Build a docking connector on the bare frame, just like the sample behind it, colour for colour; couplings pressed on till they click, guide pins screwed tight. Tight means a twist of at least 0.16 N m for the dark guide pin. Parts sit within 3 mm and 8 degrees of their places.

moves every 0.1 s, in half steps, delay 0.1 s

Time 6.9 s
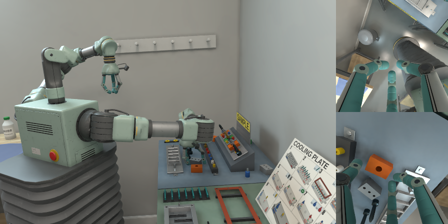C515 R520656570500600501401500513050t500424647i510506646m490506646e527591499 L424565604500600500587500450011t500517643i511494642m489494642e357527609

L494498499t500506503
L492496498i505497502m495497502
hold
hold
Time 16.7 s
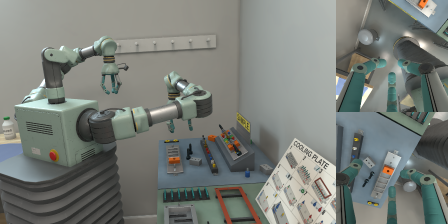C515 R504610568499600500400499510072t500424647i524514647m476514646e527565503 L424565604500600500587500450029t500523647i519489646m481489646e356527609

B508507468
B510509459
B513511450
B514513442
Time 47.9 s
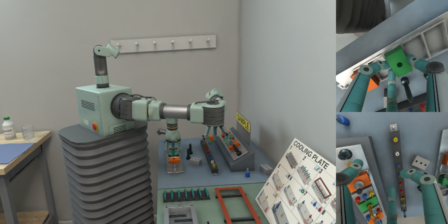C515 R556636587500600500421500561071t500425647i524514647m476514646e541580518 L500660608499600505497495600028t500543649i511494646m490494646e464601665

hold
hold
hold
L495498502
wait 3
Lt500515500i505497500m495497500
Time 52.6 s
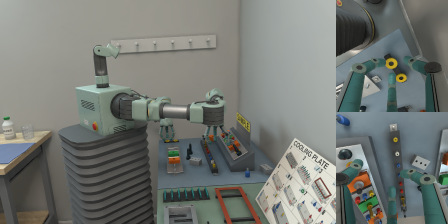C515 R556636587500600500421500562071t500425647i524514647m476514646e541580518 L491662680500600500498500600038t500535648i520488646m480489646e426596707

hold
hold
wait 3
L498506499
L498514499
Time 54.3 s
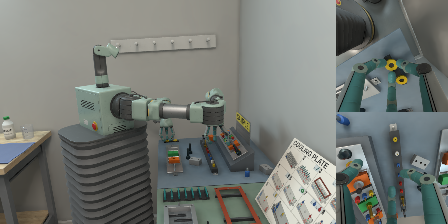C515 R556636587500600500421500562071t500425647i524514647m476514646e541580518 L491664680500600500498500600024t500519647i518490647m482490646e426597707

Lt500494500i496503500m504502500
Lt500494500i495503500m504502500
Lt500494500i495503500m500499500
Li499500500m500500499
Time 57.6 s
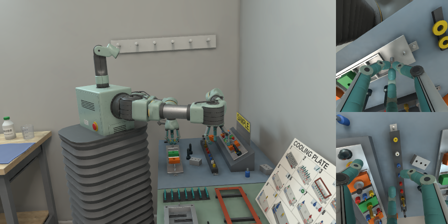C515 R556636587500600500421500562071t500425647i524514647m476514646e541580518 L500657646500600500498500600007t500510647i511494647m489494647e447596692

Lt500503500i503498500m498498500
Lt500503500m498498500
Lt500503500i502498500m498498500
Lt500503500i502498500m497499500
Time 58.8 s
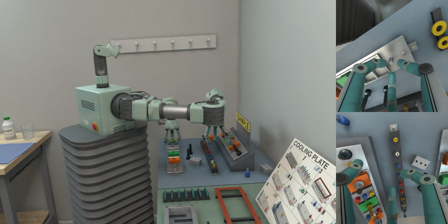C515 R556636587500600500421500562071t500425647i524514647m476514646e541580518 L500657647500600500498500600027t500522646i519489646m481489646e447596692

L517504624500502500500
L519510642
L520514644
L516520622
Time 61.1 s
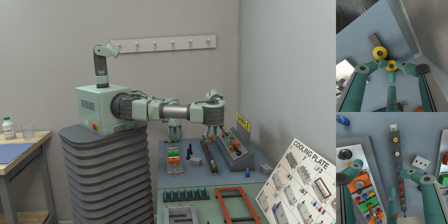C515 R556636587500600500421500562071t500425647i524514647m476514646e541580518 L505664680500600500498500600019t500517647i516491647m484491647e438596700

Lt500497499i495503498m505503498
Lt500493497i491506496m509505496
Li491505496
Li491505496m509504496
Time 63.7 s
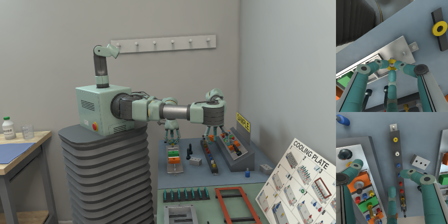C515 R556636587500600500421500561071t500425647i524514647m476514646e541580518 L500657646500600500498500600014t500514646i514492646m486493646e446597692

L496510500
L496510500
L497512501
L497512501
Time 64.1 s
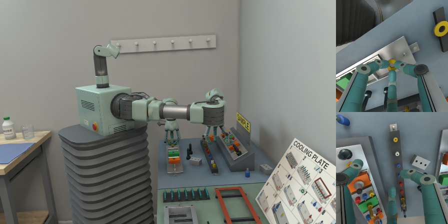C515 R556636587500600500421500562071t500425647i524514647m476514646e541580518 L499659646500600500498500600014t500514646i514492646m486493646e446598692

L498514499
L498514499
L498512499
L497512501
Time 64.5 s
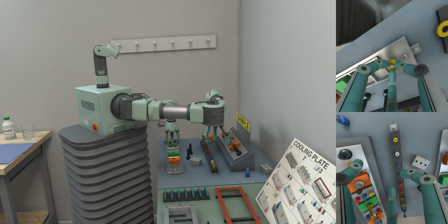C515 R556636587500600500421500562071t500425647i524514647m476514646e541580518 L499661646500600500498500600014t500514646i514492646m486493646e446599692

L497510501
L497508501
hold
hold
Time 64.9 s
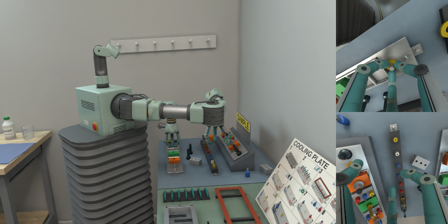C515 R556636587500600500421500562071t500425647i524514647m476514646e541580518 L499663646500600500498500600014t500514646i514492646m486493646e446600692

hold
hold
Rt500497500i495497501m505497501
hold
hold
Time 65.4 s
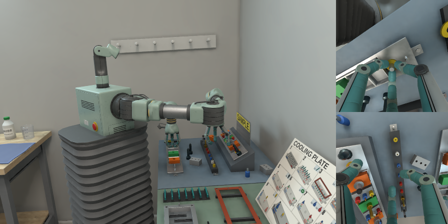C515 R556636587500600500421500562070t500424647i523513647m477513647e541580518 L499663646500600500498500600014t500514646i514492646m486493646e446601691

Ri495497501m505497501
Ri495497501m505497501
Ri494497500m506497500
Ri493496499m507496499
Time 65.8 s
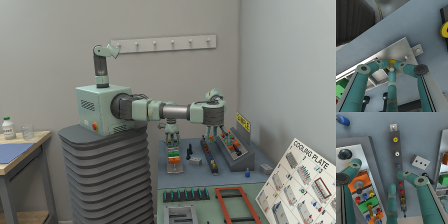C515 R556636587500600500421500562062t500422647i517510649m483510648e541580518 L499663646500600500498500600014t500514646i514492646m486493646e446601691

Ri494496498m506496498
hold
Ri498499499m502499499
hold
hold
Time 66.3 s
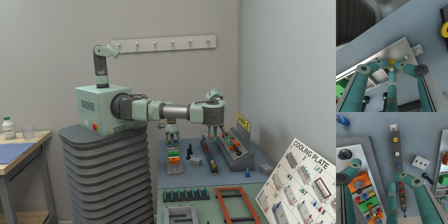C515 R556636587500600500421500561052t500422647i510506647m490506647e541580518 L499663646500600500498500600014t500514646i514492646m486493646e446601691

Rt500502500 Lt500496498i493504497m507503497
Lt500499499i497501498m503501498
Lt500504500i501499500m498498500
Lt500505500i502498500m497497500
Lt500505501i503498501m496497501
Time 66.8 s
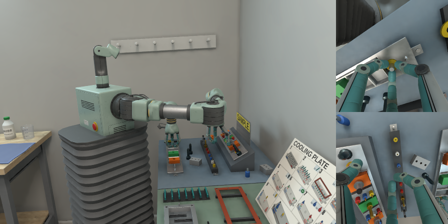C515 R556636587500600500421500562050t500424647i510506647m490506647e541580518 L500663646500600500498500600017t500516646i515492646m486492646e446601691

hold
R488498500500484500500 L496496500i501499500m499500500
R477498501500458500500 L496492500
R464500498500426500500 L492474502
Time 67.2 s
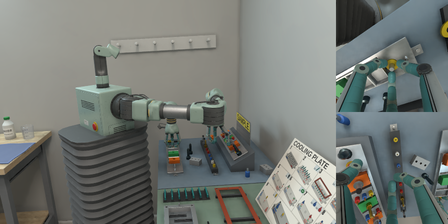C515 R556637587500600500419500559050t500424647i510506647m490506647e541580518 L499663646500600500498500600023t500520647i517490647m483490647e446601691

R457500499501398498500 L486444508500496500500
R453500499501382498500 L470416520500492500500
R453502499500372500500 L448400540500488500500
R453504499500370500500 L424402558500486500500
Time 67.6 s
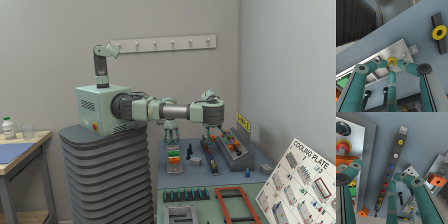C515 R550637587500600500401500511050t500424647i510506647m490506647e540579517 L497656648500600500495500600023t500520647i517490647m483490646e445597693

R454506500500370500500 L403414574500486500500
R459510500500370500500 L391428583500486500500
R463518500500370500500 L383444590500484500500
R470528499500368500500 L379456593500484500500
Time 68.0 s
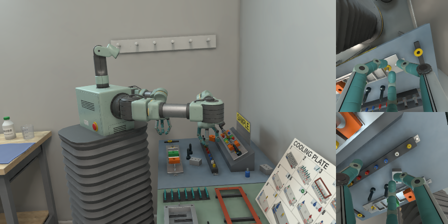C515 R544639587500600500416500445050t500424647i510506647m490506647e540577516 L484643659501600500488500599023t500520647i517490647m483490646e434588704

R478534499500368500500e503496506 L376466593500484500500
R480536498500368500500 L375474595502484501500
R483538497500370500500 L374482594501484503500
R483538497500370500500 L375488595501484503500
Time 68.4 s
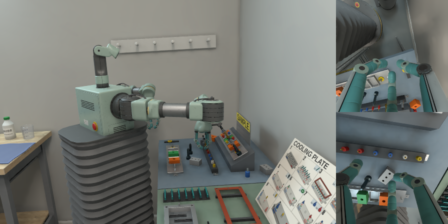C515 R540644586500600500472500404050t500424647i510506647m490506647e540577516 L465637673501600500479500598023t500520647i517490647m483490646e412585715

R484538496500370500500 L379492593499484502500
R486538497501368498500 L391494583500488500500
R486538497501368498500 L406496569500490500500
R488540498501376498500 L433498550
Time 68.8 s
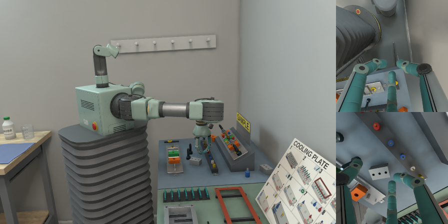C515 R538650586500600500540500408050t500424647i510506647m490506647e540577517 L447636687500600500472500596023t500520647i517490647m483490646e388583720

R489540496500390500500 L461498529
R491534495500416500500
hold
R497508498500476500500
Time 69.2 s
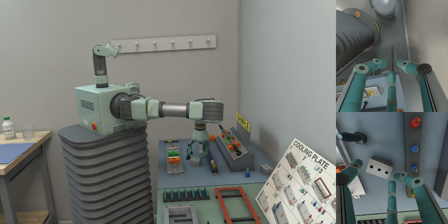C515 R537656586500600500583500444050t500424647i510506647m490506647e541578518 L441636692500600500470500595023t500520647i517490647m483490646e376582720

L497498498
L497498498
hold
R498498499
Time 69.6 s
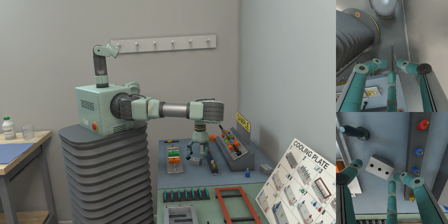C515 R537657586500600500586500449050t500424647i510506647m490506647e541578518 L440636692500600500470500595023t500520647i517490647m483490646e376582720

hold
hold
R501500498 L501498498
hold
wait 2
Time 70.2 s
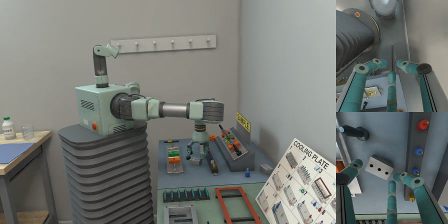C515 R537657586500600500586500449050t500424647i510506647m490506647e541578518 L441637692500600500470500595023t500520647i517490647m483490646e376582720

hold
R498508499t500497500
R496520500
R496530500
R497530498
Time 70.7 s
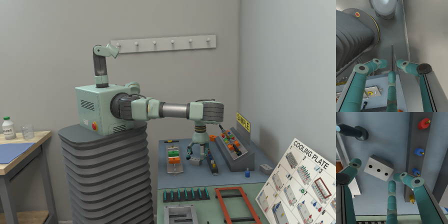C515 R537659586500600500586500449052t500422647i510506647m490506647e541579518 L441637692500600500470500595023t500520647i517490647m483490646e376582720

R498520499
hold
hold
hold
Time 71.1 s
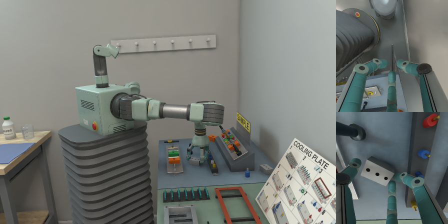C515 R537663586500600500586500449052t500421647i510506647m490506647e541581519 L441637692500600500470500595023t500520647i517490647m483490646e376582720

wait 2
Rt500504500
Rt500511503
Rt500512503
Rt500512502
Rt500512502
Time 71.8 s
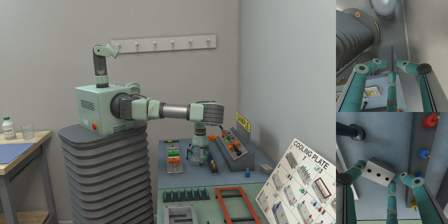C515 R537663586500600500586500449045t500432649i510506647m490506647e541581519 L441637692500600500470500595023t500520647i517490647m483490646e376582720

Rt500512501
Rt500512501i500498500m500498500
Rt500512501i500495500m500495500
Rt500513501i500494499m500494499
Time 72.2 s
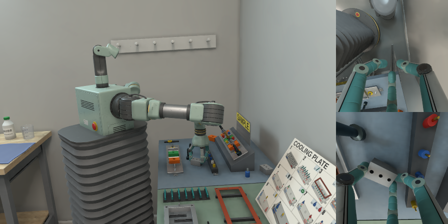C515 R537663586500600500586500449043t500439650i510509647m490509647e541581519 L441637692500600500470500595023t500520647i517490647m483490646e376582720

Ri498493498m502493498
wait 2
R498496499
R497488501e503486506
R490464510502494501500e504480514
R479436525502488501500
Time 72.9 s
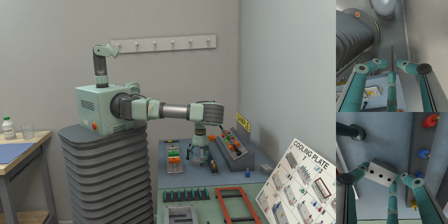C515 R537663586500600500586500449042t500439650i510509647m490509647e541581519 L441637692500600500470500595023t500520647i517490647m483490646e376582720

R460414546500478500500
R444402567500470500500
R431402585500464500500
R424406595500464500500
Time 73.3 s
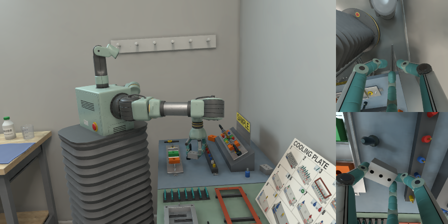C515 R532652591500600500590500457042t500439650i510509647m490509647e542575524 L441636692500600500470500595023t500520647i517490647m483490646e376582720

R417420603500462500500
R413434605500464500500
R413462605500464500500
R417490598500466500500
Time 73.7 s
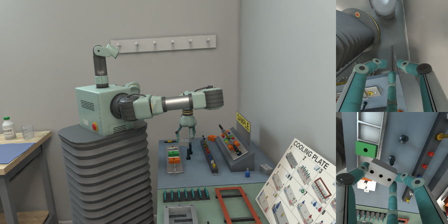C515 R521639607500600500597500476042t500439650i510509647m490509647e545568541 L441637692500600500470500595023t500520647i517490647m483490646e376582720

R431530583500468500500
R445560565502470501500
R463582541502476501500
R478586522502482501500
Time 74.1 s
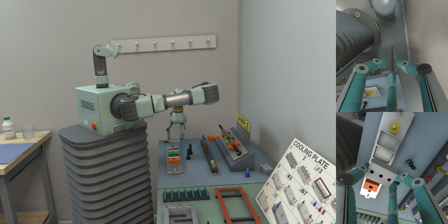C515 R509641621500600500600500493042t500439650i510509647m490509647e544568561 L441637692500600500470500595023t500520647i517490647m483490646e376582720

R491572508
R496552503
R498528499
R497512498500498500500
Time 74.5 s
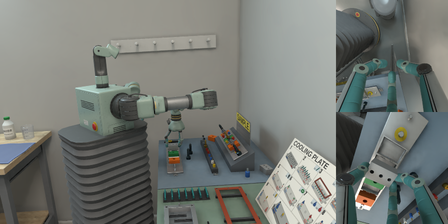C515 R507653624500600500600500501042t500439650i510509647m490509647e543576566 L441637692500600500470500595023t500520647i517490647m483490646e376582720

hold
R499498497
hold
hold
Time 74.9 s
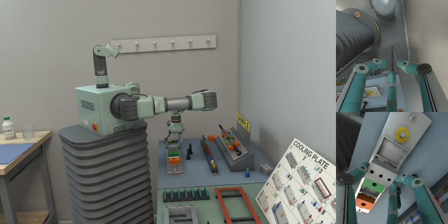C515 R506655624500600500600500502042t500439650i510509647m490509647e543577567 L441637692500600500470500595023t500520647i517490647m483490646e376582720

hold
R499498497
hold
R499502497
R499506497500502500500
R499510497
R499510497
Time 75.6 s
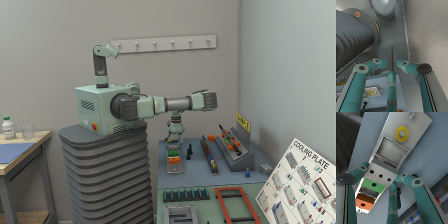C515 R507656624500600500600500501042t500439650i510509647m490509647e543577567 L441637692500600500470500595023t500520647i517490647m483490646e376582720

R499512497
R499512497
R499512497
R499512497
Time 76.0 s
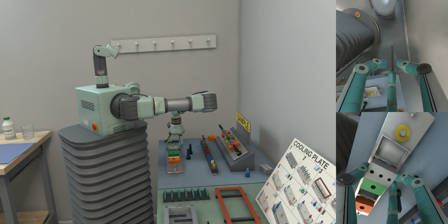C515 R507658624500600500600500501042t500439650i510509647m490509647e543579567 L441637692500600500470500595023t500520647i517490647m483490646e376582720

R499512497
R499510497
hold
hold
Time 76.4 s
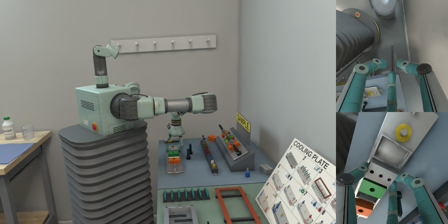C515 R507660624500600500600500501042t500439650i510509647m490509647e543580567 L441637692500600500470500595023t500520647i517490647m483490646e376582720

hold
Rt500490498i503502500m497502500
Ri503501500m497501500 L499498497
Rt500490498
Rt500490498i503501500m497501500
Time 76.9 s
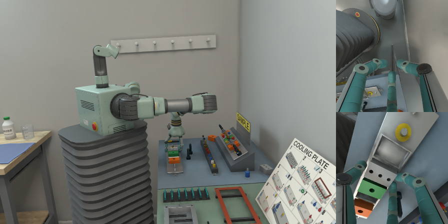C515 R507660624500600500600500501051t500431648i512509647m488510647e543581567 L441637692500600500470500595023t500520647i517490647m483490646e376582720

Rt500492498i503501500m497501500
Rt500494499i503500500m496500500
Rt500499499i504500499
Rt500501500i503501500m497501500
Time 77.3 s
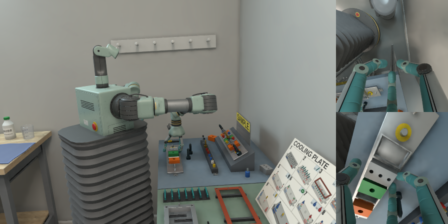C515 R507660624500600500600500501061t500421646i515510647m484510647e543581567 L441637692500600500470500595023t500520647i517490647m483490646e376582720

Rt500502500i503501500m497501500
Ri503501499
Rt500501500i503501499m497501499
Rt500501500i503502499m497502499
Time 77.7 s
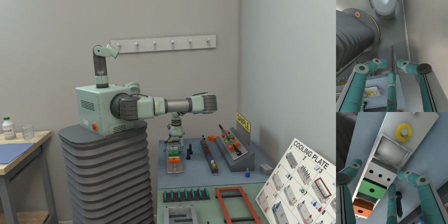C515 R507660624500600500600500501064t500423646i519511646m481511647e543581567 L441637692500600500470500595023t500520647i517490647m483490646e376582720

Ri504502500
Ri505503501m496502500
R498496499t500502500m496502500
R498480499
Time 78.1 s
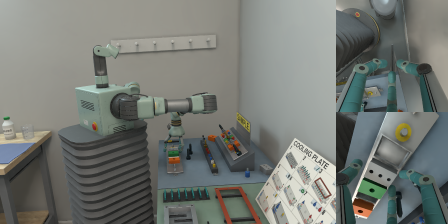C515 R507660624500600500600500501069t500424646i523513646m478513646e543581567 L441637692500600500470500595023t500520647i517490647m483490646e376582720

R499460497t500502500
R500426496502506501500
R502400492503514499500
R513384477504522500500
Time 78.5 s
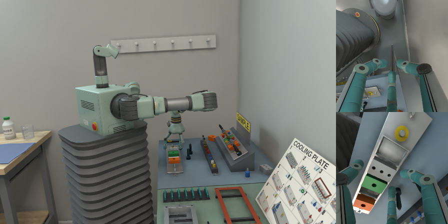C515 R507654624500600500600500500070t500427647i525514647m476514646e543578567 L441637692500600500470500595023t500520647i517490647m483490646e376582720

R524386458504526500500
R547408425504530500500
R564436398504534500500
R580464373504536500500
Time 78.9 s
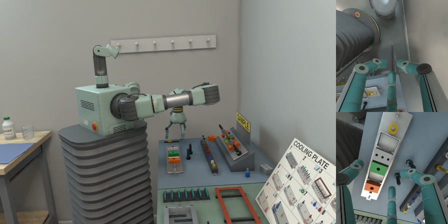C515 R511638618500600503599500486071t500427647i525514647m475514646e544568558 L440637692500600500470500595023t500520647i517490647m483490646e376582720

R589484362504538500500
R593494355504538497500
R594498353504538497500
R591500354504538497500
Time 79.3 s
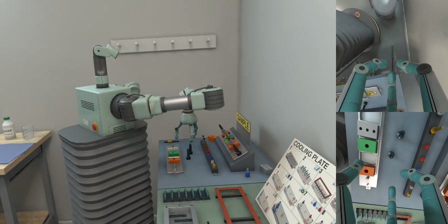C515 R525635597501600506594501467071t500427647i525514647m475514646e543567530 L441637692500600500470500595023t500520647i517490647m483490646e376582720

R593498355504538497500
R593500355504538497500
R593498355504538497500
R598500358504538497500
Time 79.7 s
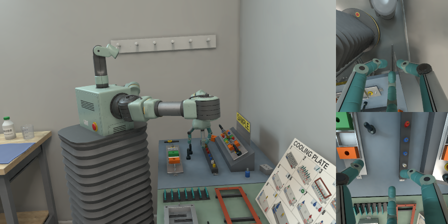C515 R540635575503600508586501448071t500427647i525514647m475514646e534570503 L441637692500600500470500595023t500520647i517490647m483490646e376582720

R604498364503538495500
R615498377503538495500
R628498391503540495500
R641498412502540497500
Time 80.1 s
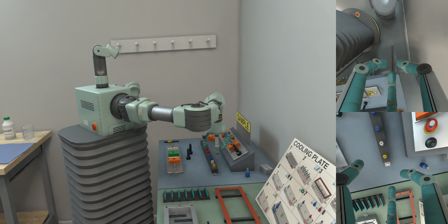C515 R557635554507599509573501432071t500427647i525514647m475514646e523575486 L441637692500600500470500595023t500520647i517490647m483490646e376582720

R653498432503538495500
R660498459501538494500e543482554
R665498480501538494500e561478580
R666498502501538494500e574472606
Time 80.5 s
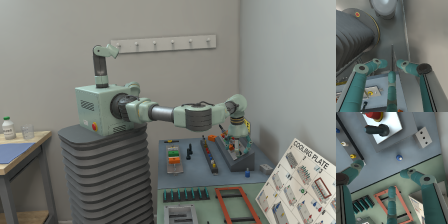C515 R580636544510599509558502418071t500427647i525514647m475514646e524575487 L441637692500600500470500595023t500520647i517490647m483490646e376582720

R665502517501538494500e578482626
R649520524502536492500
R628544526500534491500
R591580521499532493500
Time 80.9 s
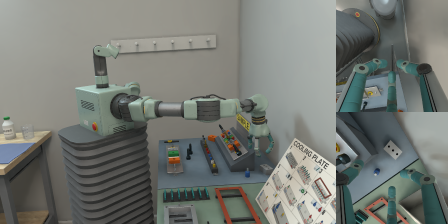C515 R605637545513599508540501409071t500427647i525514647m475514646e535572504 L441637692500600500470500595023t500520647i517490647m483490646e376582720

R557604516499532493500
R528608511501526494500
R509592508
R500560504502508497500
